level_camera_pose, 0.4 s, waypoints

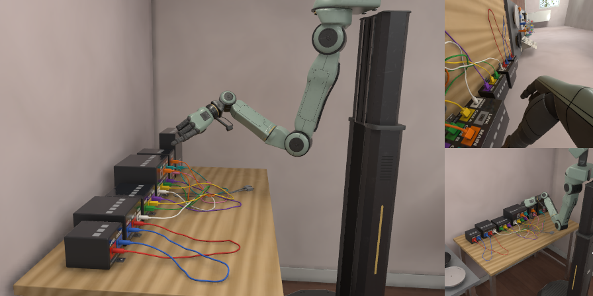R -167 283 1494, -77 62 10, -18 -7 -98, 79, tips 19 -12 148, 19 120 150, 8 52 89, -14 48 80. Base. Camera 525, 0 20 98, 100 -1 0
R458571624423562510482493402079t500500500i500500500m500500500r500500500 B500500500

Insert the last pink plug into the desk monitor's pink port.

R463573630440572533446493416055t500517501i500481499
